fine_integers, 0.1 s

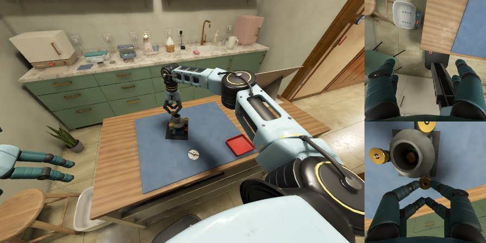R 618 -245 120, 0 0 -100, 49 87 0, 18, tips 19 -17 131, 19 17 131, -19 6 127, -19 -6 127. L 353 213 295, 0 0 -100, 0 -100 0, 112, tips 19 66 131, 19 -66 131, -19 -66 131, -19 66 131. Base. Head -28 47. Camera 126 -38 584, 60 -33 -73, -47 -88 0
61834,-24480,11978,7981,30375,76,1760,1866,-1696,13050,1857,1684,13110,-1857,583,12689,-1857,-597,12703,35277,21301,29548,-31415,-12,39,11170,1857,6611,13104,1857,-6606,13105,-1857,-6606,13105,-1857,6615,13101,0,0,0,-4941,8121

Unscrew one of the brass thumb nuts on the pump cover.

62028,-23540,12010,-427,31428,71,285,1863,-415,12551,1857,-509,12215,-1857,-259,12282,-1857,263,12295,35235,21355,29550,-31419,-12,38,11170,1857,6611,13104,1857,-6606,13105,-1857,-6606,13105,-1857,6615,13101,-3,-9,-1,-4914,8123
